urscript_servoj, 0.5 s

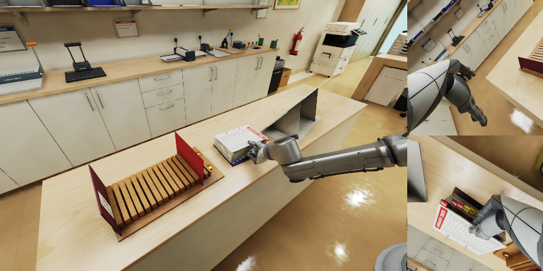R joints 59 82 -97 117 7 -36 -88, 659 -371 72, 98 17 -14, -12 -8 -99, 0, tips 17 44 134, 18 57 136, 7 49 68, -11 47 60. L joints 0 84 45 129 91 -99 35, 429 499 378, 0 0 -100, -100 -1 0, 104, tips 9 10 133, 25 -112 135, 6 -113 135, -11 -113 131. Torso joints 735. Base. Head -14 38. Camera 137 -20 587, 76 -19 -62, -24 -97 0
servoj([1.0302, 1.4236, -1.6955, 2.0478, 0.1154, -0.6239, -1.5399]) # right
rq_move(255) # right
set_thumb([0.017, 0.044, 0.134]) # right
set_index([0.018, 0.057, 0.136]) # right
set_middle([0.007, 0.049, 0.068]) # right
set_ring([-0.011, 0.047, 0.060]) # right
servoj([-0.0027, 1.4712, 0.7881, 2.2468, 1.5937, -1.7285, 0.6167]) # left
rq_move(0) # left
set_thumb([0.009, 0.010, 0.133]) # left
set_index([0.025, -0.112, 0.135]) # left
set_middle([0.006, -0.113, 0.135]) # left
set_ring([-0.011, -0.113, 0.131]) # left
set_torso([0.735])
set_base([0.000, 0.000, 0.0000])
set_head([-0.2428, 0.6616])

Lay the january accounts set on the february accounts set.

servoj([1.0807, 1.4369, -1.7315, 2.0547, 0.2011, -0.5900, -1.5961]) # right
set_thumb([0.023, 0.076, 0.116]) # right
set_index([0.025, 0.023, 0.117]) # right
set_middle([0.007, 0.048, 0.068]) # right
set_ring([-0.011, 0.046, 0.060]) # right
servoj([-0.0032, 1.4703, 0.7884, 2.2471, 1.5931, -1.7287, 0.6163]) # left
set_base([0.000, 0.000, -0.0001])
